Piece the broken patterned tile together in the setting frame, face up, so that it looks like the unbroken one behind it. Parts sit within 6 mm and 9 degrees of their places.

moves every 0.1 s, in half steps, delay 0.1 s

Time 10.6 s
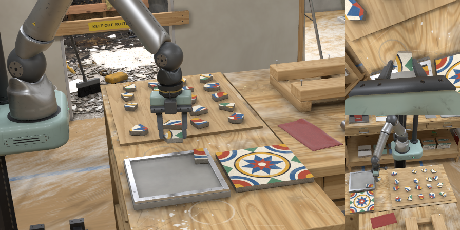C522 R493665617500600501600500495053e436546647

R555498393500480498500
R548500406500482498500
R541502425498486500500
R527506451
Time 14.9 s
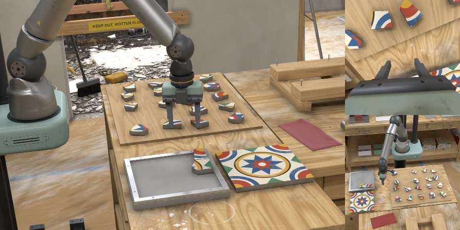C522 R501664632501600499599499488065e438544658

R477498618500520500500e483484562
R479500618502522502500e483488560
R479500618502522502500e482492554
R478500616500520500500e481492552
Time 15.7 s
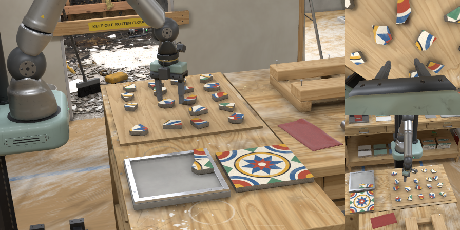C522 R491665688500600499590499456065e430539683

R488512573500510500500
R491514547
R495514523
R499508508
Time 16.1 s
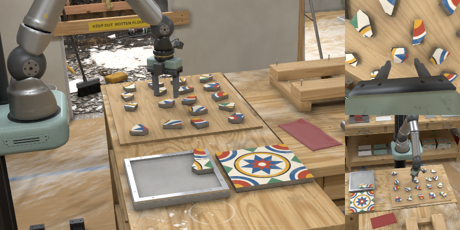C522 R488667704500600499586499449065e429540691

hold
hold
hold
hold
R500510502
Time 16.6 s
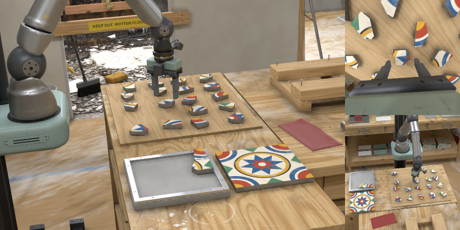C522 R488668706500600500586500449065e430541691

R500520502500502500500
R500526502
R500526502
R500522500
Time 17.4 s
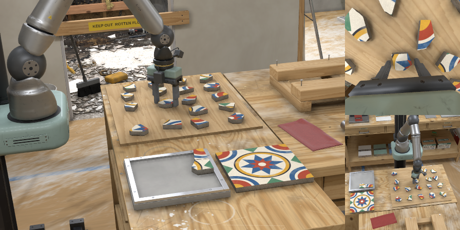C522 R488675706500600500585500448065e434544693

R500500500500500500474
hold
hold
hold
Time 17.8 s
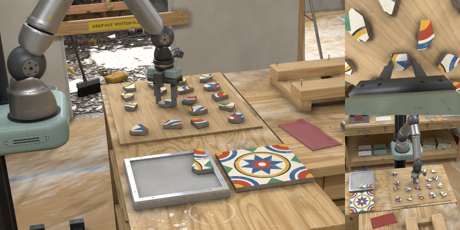C522 R488675706500600500585500448051e434544693

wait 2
R500484498
R501470492500502500500
R504462460500508500500
R507466422500518500500
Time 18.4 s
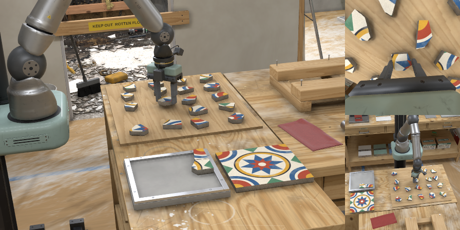C522 R488673706500600500585500448051e432543692

R509478394502528500500
R509490378500538500500
R509496374500542500500
R510496374500542500500
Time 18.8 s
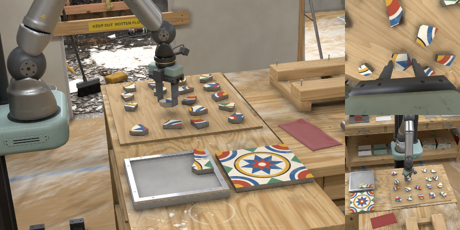C522 R489667687500600500575500434051e430539682

R510496374500542500500e515504468
R510496372498542500500
R509496376498542502500
R510496374500542500500
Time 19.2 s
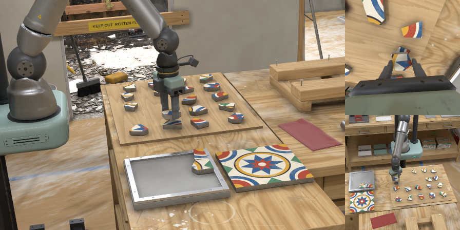C522 R492666656500600500547500412051e433540674

R510498374500540500500
R510496372498542500500
R509496376500542500500
R509496376500542500500
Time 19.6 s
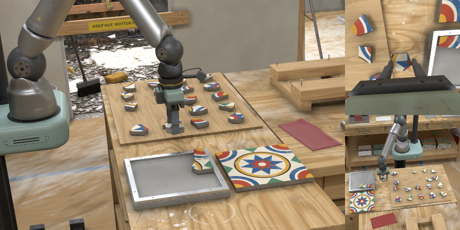C522 R494665627500600500516500401051e439544664

R509498376498540500500
R510498382498538500500
R508500396500532500500
R507504418500522500500
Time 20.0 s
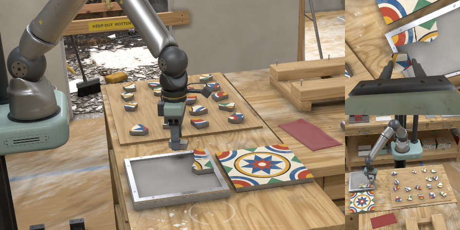C522 R496664600499600500485500401051e446551653

R505506446e517524476
R502506470498504498500
R500504486
R501502496
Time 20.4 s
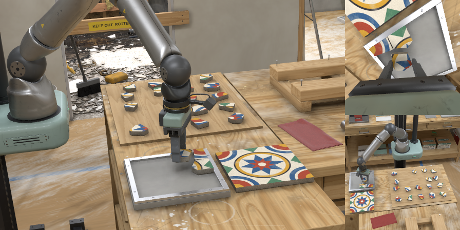C522 R497666588499600500475500403051e450557646

hold
hold
hold
R502506500
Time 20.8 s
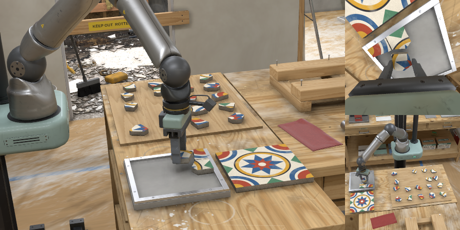C522 R497666587500600500474500403051e450557646

R506512501
R504516501
R502514500
R502512500
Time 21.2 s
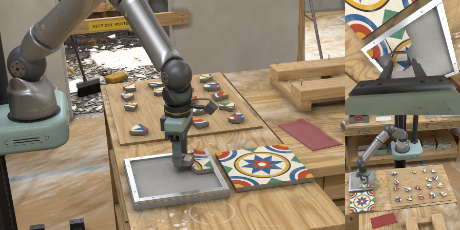C522 R498669587500600500474500403051e451559645

R502512502
R502514502
R502512500
R502508500
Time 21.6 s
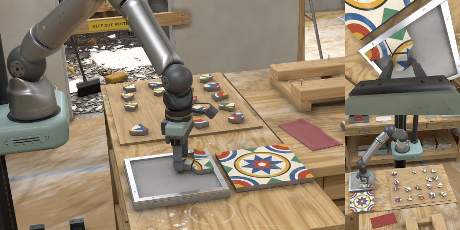C522 R498671587500600500474500403051e452560645

R500502500
hold
hold
R500500500500498500510
R500500500500498500505
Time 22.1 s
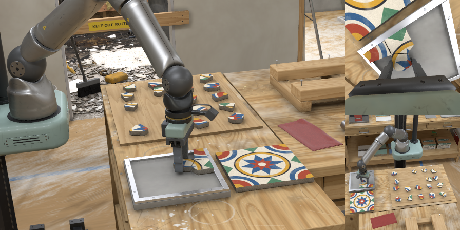C522 R498672587500600500474500403051e453560644

hold
hold
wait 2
R500486502
R499470508500500500496
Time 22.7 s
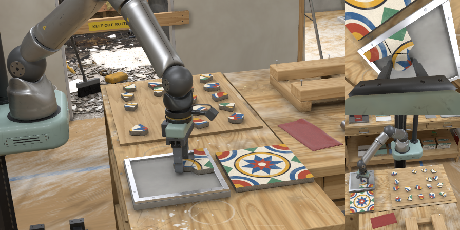C522 R498672587500600500475500403056e453560644

R494462540
R489466575500496500500
R486478603500494500500
R484492617500494502500
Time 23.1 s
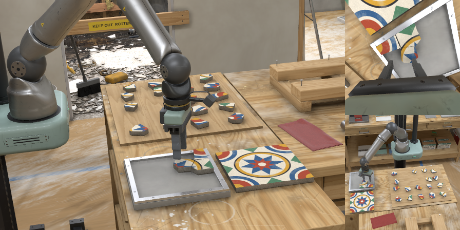C522 R497665596500600500476500403052e448554651

R485498623500492502500
R485500625502492500500e469470564
R483500623502494500500
R483500625500494500500
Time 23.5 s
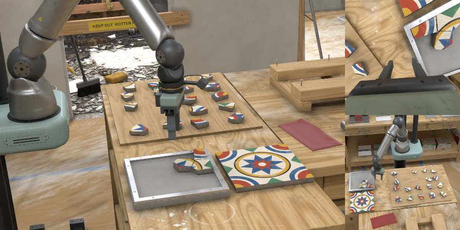C522 R494664619500600499481499402052e441545665

R483502623500492500500
R486504617500492502500
R488508599500494502500
R489510579502496500500
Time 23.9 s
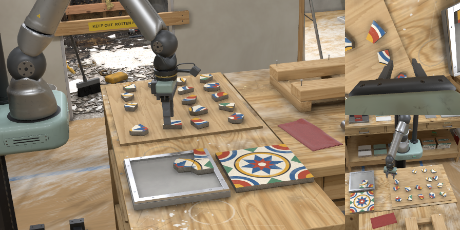C522 R490665650500600499487499401052e433541677

R493514551502498500500
R498514526
R498510512
hold
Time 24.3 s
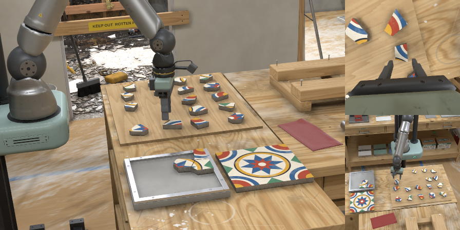C522 R488667662500600499489499401052e432540682

hold
hold
hold
R500508498
R500516500
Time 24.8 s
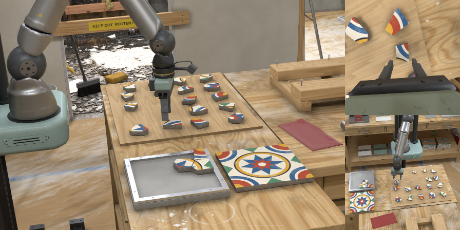C522 R488668662500600500489500401052e432541682

R500522500
R500522500
R500518500
R500512500
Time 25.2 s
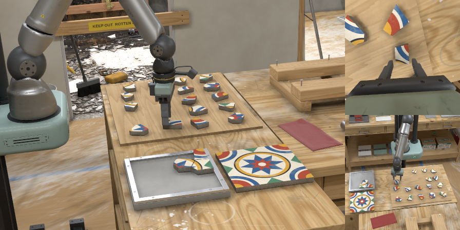C522 R488672662500600500489500401052e436542682

hold
hold
R500500500500500500475
R500500500
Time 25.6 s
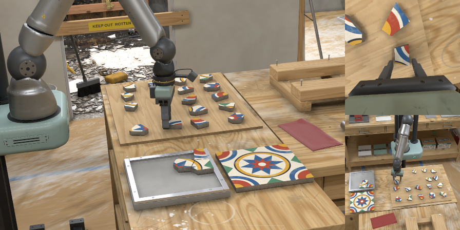C522 R488674662500600500489500401052e437543682

hold
hold
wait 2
R500486500
R501472494500498500500
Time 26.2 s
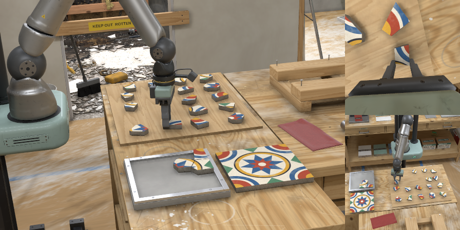C522 R488673662499600500489500401038e437543682

R506464469500482500500
R513464439500462500500
R517474409500440500500
R521486392500420500500
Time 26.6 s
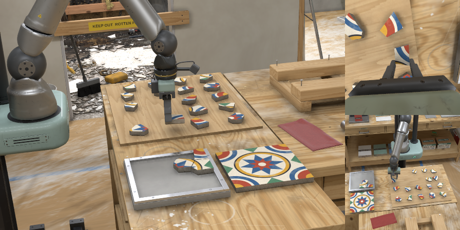C522 R490666653500600500510500400038e433541677

R524494384500412500500
R522494384500410498500e520516430
R522494384500410498500
R522494386498410500500
